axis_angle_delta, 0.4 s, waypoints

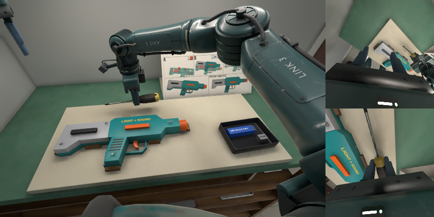R 568 -80 83, -1 -6 -100, 98 -18 0, 26. L 571 209 301, 0 0 -100, 27 -96 0, 62. Base. Head -19 43. Camera 108 -27 459, 69 -24 -68, -33 -95 0

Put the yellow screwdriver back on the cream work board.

right position: 0.0 0.0 -3.0; rotation: -0.39 0.16 -0.91 0.5; gripper: 0.0
left position: 0.0 0.0 0.0
base: 0.0 0.0 0.0
